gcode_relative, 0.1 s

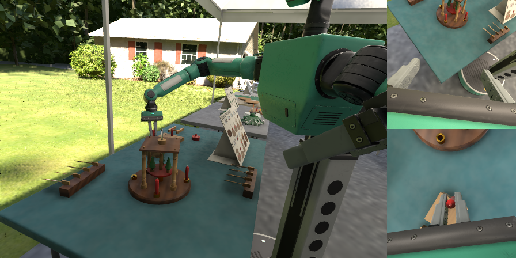R 586 -382 141, -11 41 -91, 97 26 0, 13. L 360 489 430, 21 -72 -66, -96 -28 -1, 110. Base. Camera 564 685 515, -17 -94 -30, -98 15 8

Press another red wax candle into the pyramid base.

T1 G91 G1 X9.0 Y20.7 Z1.3 A0.1 B-0.1 C3.4 S0.0
